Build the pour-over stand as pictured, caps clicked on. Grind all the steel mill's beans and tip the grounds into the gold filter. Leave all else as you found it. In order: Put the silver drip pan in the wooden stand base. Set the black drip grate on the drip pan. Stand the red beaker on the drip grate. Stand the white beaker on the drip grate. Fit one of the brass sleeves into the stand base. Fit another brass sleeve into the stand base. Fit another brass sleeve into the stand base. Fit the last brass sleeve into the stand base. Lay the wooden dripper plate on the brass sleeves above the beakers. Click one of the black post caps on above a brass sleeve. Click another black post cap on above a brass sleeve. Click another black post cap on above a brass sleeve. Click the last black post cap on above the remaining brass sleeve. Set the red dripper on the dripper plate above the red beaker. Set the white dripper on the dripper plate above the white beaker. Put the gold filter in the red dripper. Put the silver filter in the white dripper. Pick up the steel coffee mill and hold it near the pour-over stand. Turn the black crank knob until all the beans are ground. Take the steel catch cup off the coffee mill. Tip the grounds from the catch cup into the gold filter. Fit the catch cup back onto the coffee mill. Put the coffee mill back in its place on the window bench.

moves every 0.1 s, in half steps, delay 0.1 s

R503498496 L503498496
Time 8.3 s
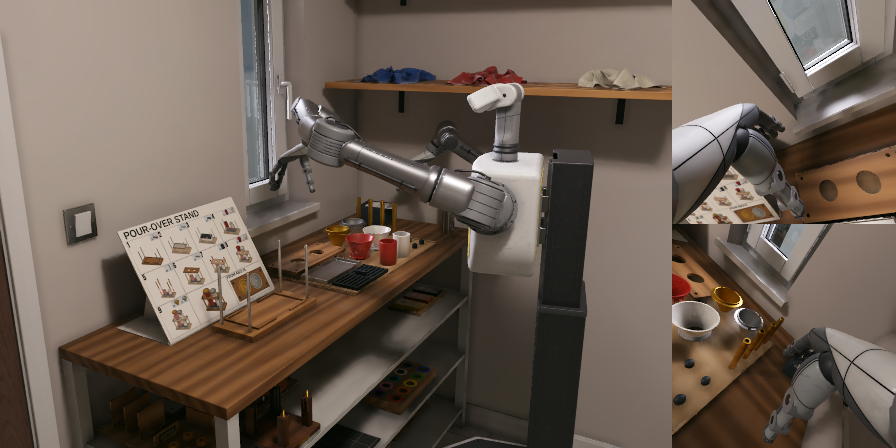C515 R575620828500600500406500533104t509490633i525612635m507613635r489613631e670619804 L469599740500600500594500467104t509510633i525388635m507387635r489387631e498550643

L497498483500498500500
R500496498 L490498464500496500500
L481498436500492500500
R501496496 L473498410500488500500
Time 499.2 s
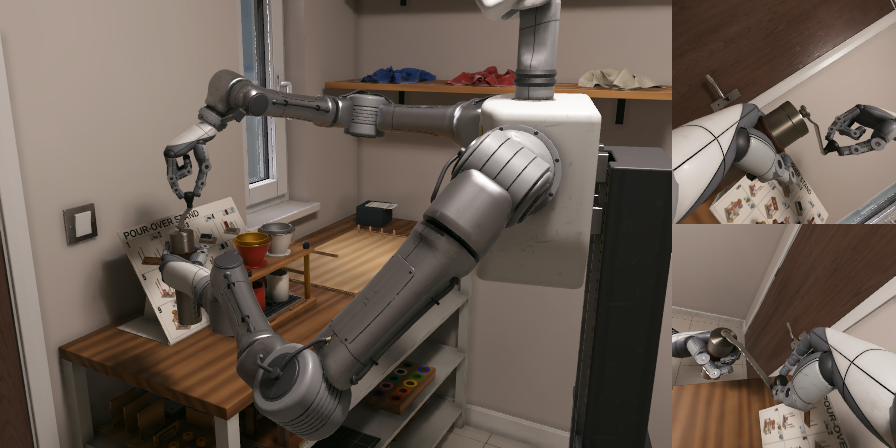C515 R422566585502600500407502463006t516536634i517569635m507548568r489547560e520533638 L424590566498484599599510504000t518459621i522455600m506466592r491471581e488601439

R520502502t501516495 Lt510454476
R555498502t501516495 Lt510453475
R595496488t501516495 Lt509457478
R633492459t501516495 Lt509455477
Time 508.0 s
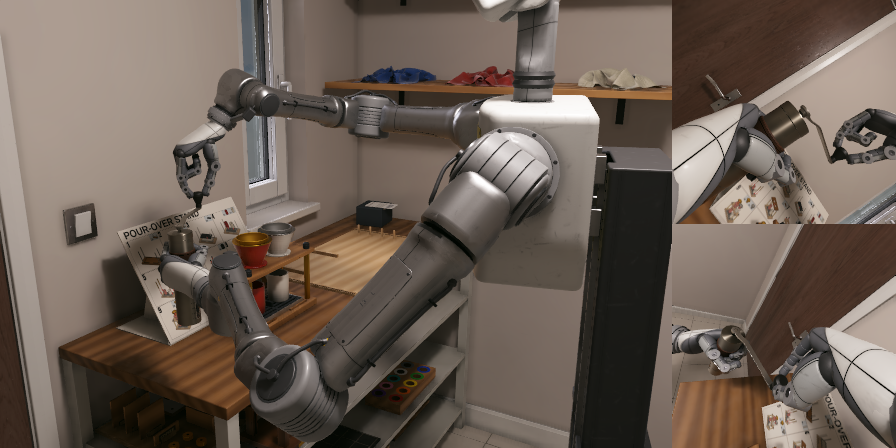C515 R430565585501600500407501463006t516537633i517569635m507548568r489547560e525534643 L424590566498484599599510504000t518459621i522455600m506466592r491472581e488601439

R630492385t501516495i502482495 Lt510454476
R597496353t501515495 Lt510453475r502484469
R548498330t501516494 Lt509457478
R505500322t501517494i502484494 Lt509455477
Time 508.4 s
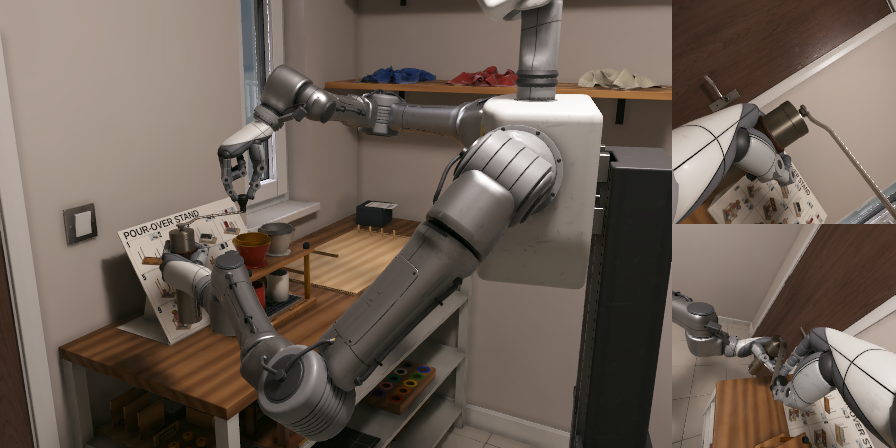C515 R456564560501600500407501464006t516535634i517568635m507548568r489547560e522533640 L424590566498483598599511504000t518459621i522455599m506466592r491472581e490603440

R457500330t502519494i502486495 Lt510454476
R419500348t502520493e405490359 Lt510453475
R383502382t502519494i502488496 Lt509457478
R356504420t502519494 Lt509455477
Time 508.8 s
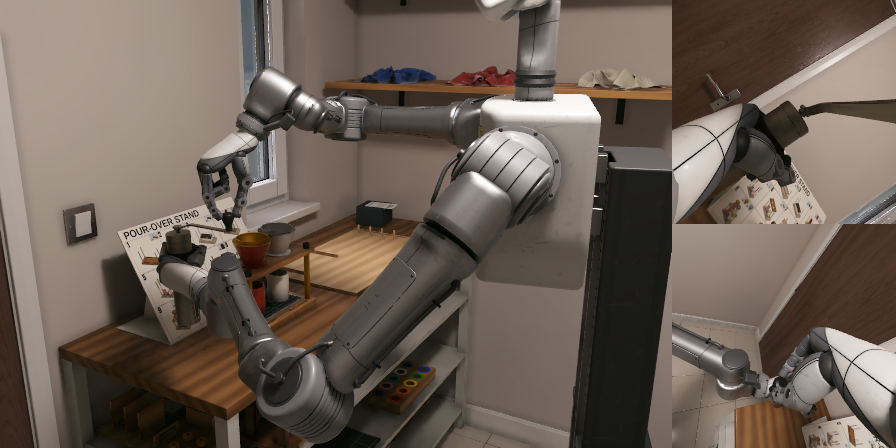C515 R447564530503600500407503463007t516534634i517566635m507548568r489547560e506532619 L423590566498482598600509503000t518459621i522455600m506466592r491472581e489602440

R339506468t502519494 Lt510454476
R335508512t502519494 Lt510453475
R348508558t502519494i502486495 Lt509457478
R366506592t502518494 Lt509455477
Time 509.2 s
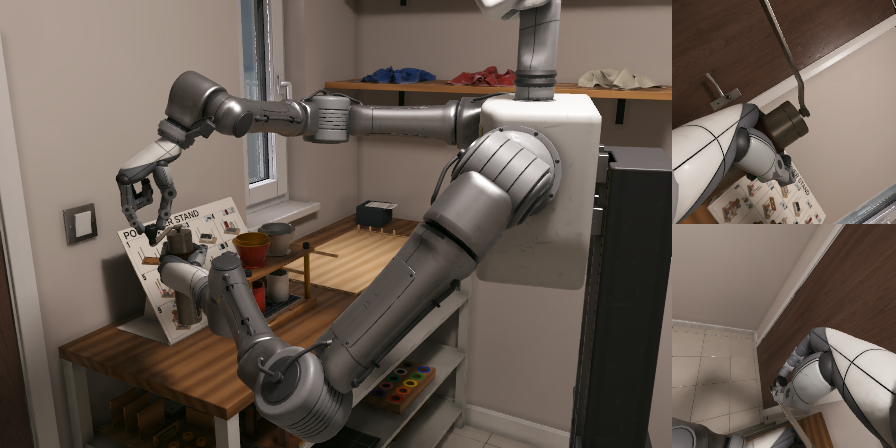C515 R411566520505600500407505463007t516535634i517567635m507548568r489547560e496529589 L424590566498482598600509503000t518459621i522455600m506466592r491472581e489602440

R394506628t502518494i502485495 Lt510454476
R424506653t501518494 Lt510453475
R465504673t501517494e509498540 Lt509457478m499490465
R507502680t501517494e522506603 Lt509455477
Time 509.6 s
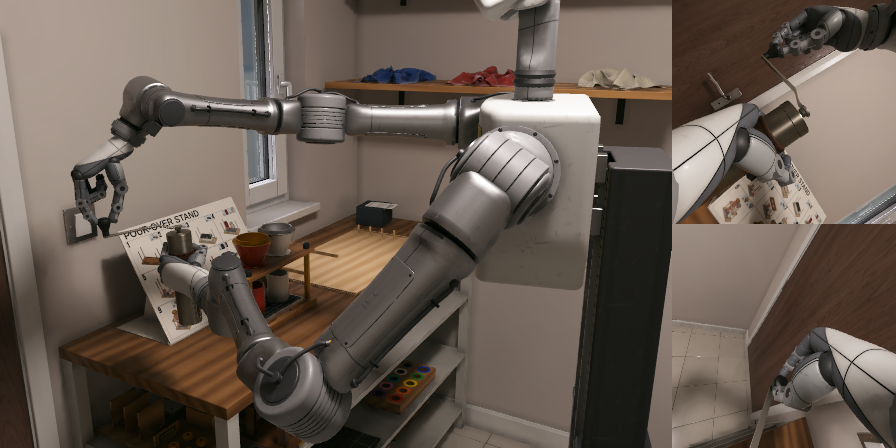C515 R390567546504600499407503463006t516535634i517568635m507548568r489547560e495527587 L424590566498482598600508504000t518459621i522455600m506466592r491472581e489601440

R553500672t501517494e543520658 Lt510454476
R590496656t501517494e566526678 Lt510453475
R628494624t501517494e589526676 Lt509457478
R655492588t501517494e609520664 Lt509455477r501484470
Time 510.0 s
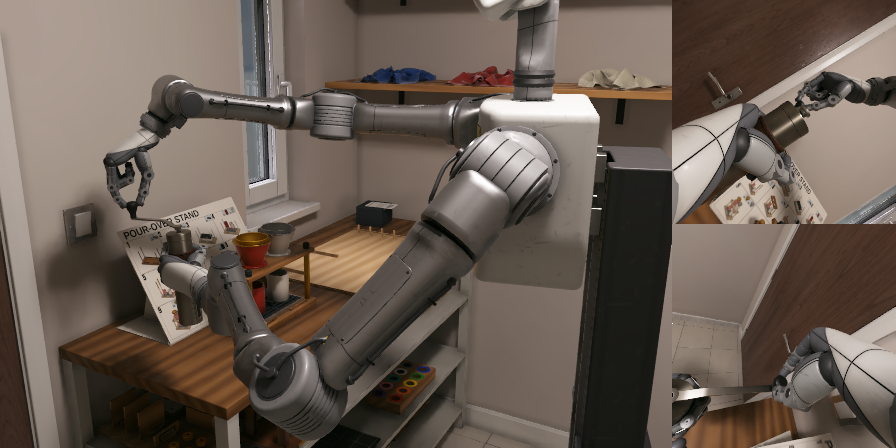C515 R401567578502600500407502463006t516536634i517568635m507548568r489547560e509531623 L424591567498484599600508503000t518459621i522455600m506467592r491472581e487600439

R672490540t501517495 Lt510454476e508510510
R679492499t501516495i503483495 Lt510453475
R669492451t501515495 Lt509457478
R650492409t501515495 Lt509455477m500490465
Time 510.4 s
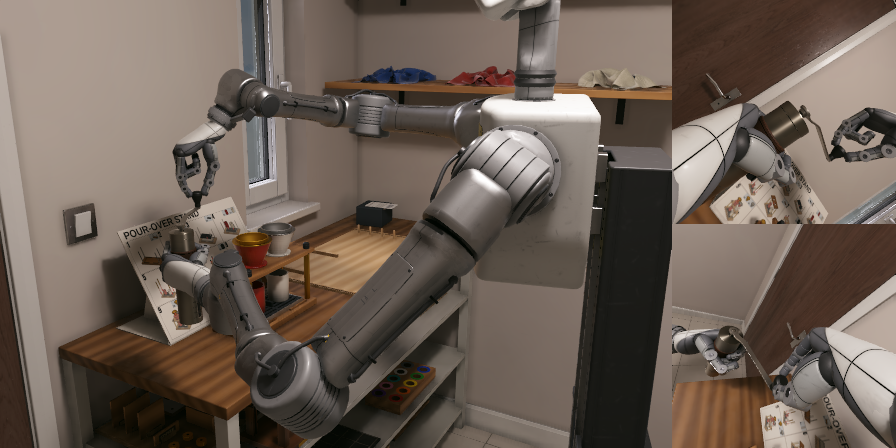C515 R435565584500600500407500463005t516537633i517569635m507548568r489547560e530533646 L425590567498484599599510503000t518459621i522455600m506467592r491472581e488601439

R616494370t501515495i502482494 Lt510454476
R580496344t501515495 Lt510453475i498497457
R537498326t501516494 Lt509457478
R493498324t501517494e396492386 Lt509455477
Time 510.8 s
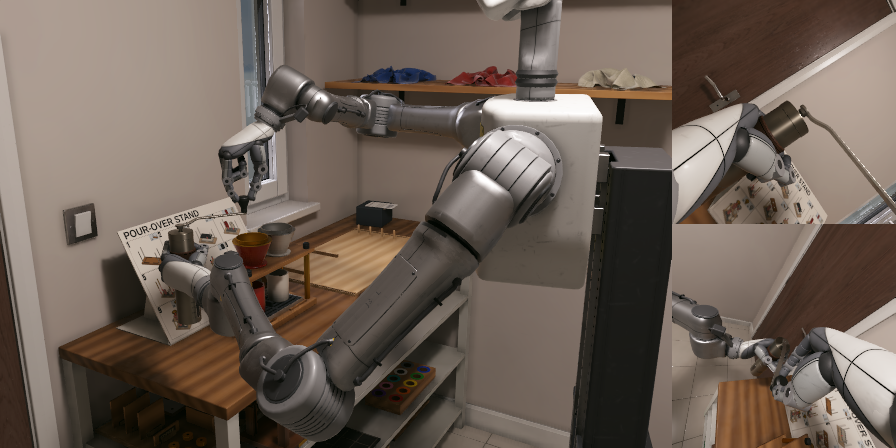C515 R455564561501600500407501464006t516536634i516568635m507548568r489547560e526534643 L424590566498483599599511504000t518459621i522455599m506466592r491472581e489602440

R446500334t501518494i502486495 Lt510454476
R408500356t501519494i502487496 Lt510453475
R373502392t502519494 Lt509457478i499498457
R349506433t502520494 Lt509455477
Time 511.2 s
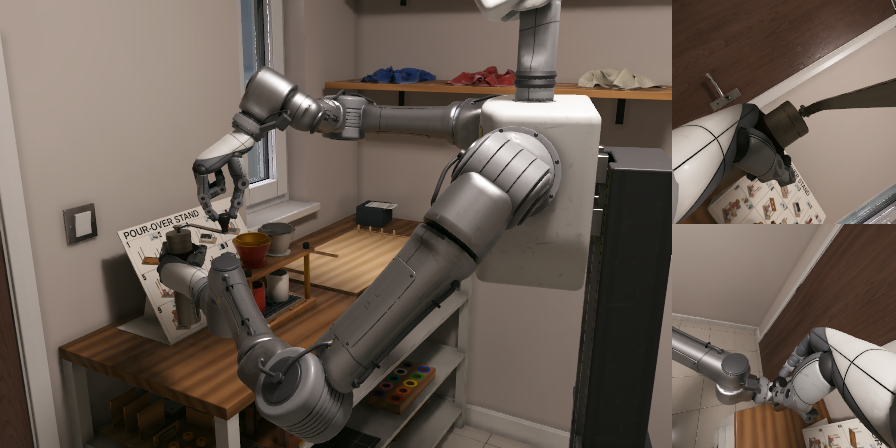C515 R445564528503600500407503463007t516534634i517566635m507548568r489547560e505531616 L423590566499482598600509503000t518459621i522455600m506467592r491472581e489602440

R337508481t502519494 Lt510454476
R335508526t501518494e474494406 Lt510453475
R354508570t501518494i502485495e486490430 Lt509457478
R377506600t501518494 Lt509455477
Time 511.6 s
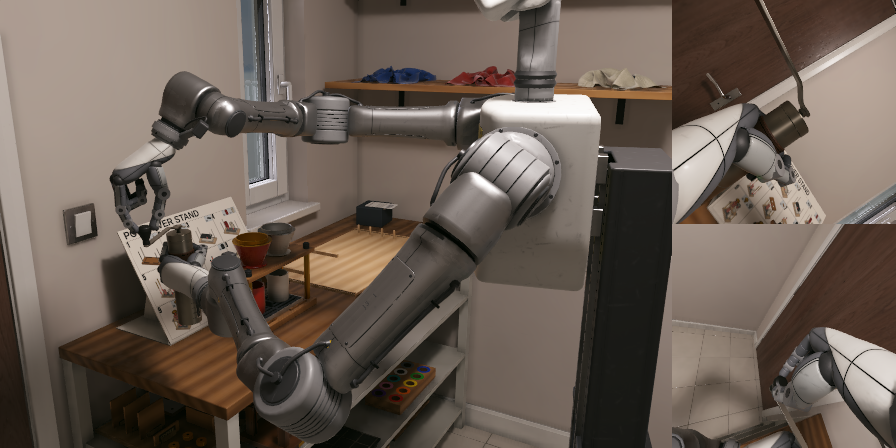C515 R412565520505600500407504463006t516535634i517567635m507548568r489547560e496529592 L424590566498482598600509503000t518459621i522455600m506467592r491472581e489602440

R406506630t501518494 Lt510454476
R436506655t501518494 Lt510453475
R476504672t501517494 Lt509457478
R517502680t501518494e523512614 Lt509455477
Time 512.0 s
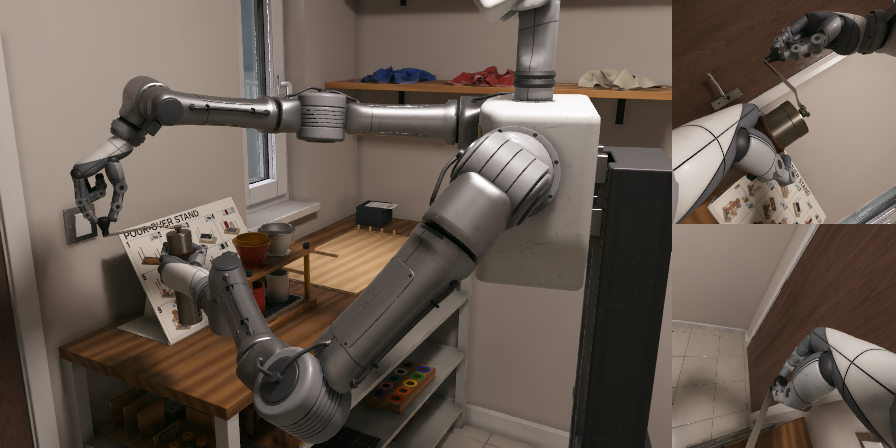C515 R390567543504600500407503463006t516535634i517567635m507548568r489547560e495527584 L424590566498482598600508504000t518459621i522455600m506467592r491472581e489602440

R561500669t501518494e546522665 Lt510454476
R601496652t501517494e571524683 Lt510453475
R633494619t501517494 Lt509457478
R659492579t501517494 Lt509455477
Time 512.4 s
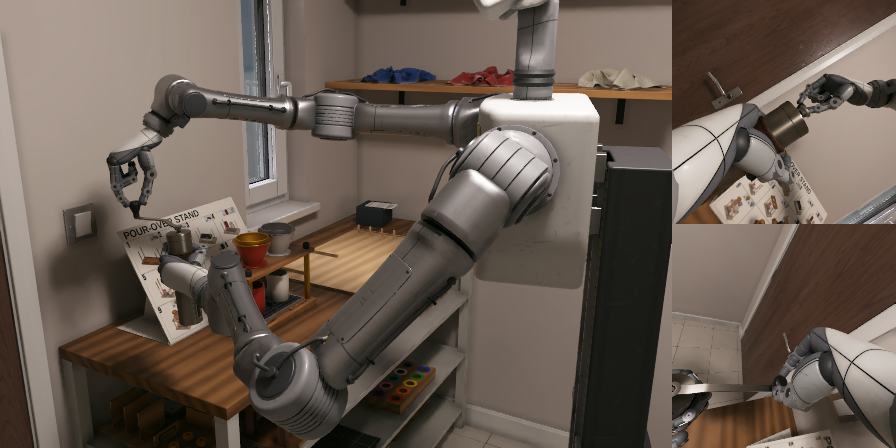C515 R403567579502600500407501463006t516536634i516568635m507548568r489547560e510532625 L424591567498484599600508503000t518459621i522455600m506467592r491472581e487600439

R673492535t501516495 Lt510454476
R677492489t501516495e595506596 Lt510453475
R665492442t501515495e568496561 Lt509457478
R644494399t501515495 Lt509455477
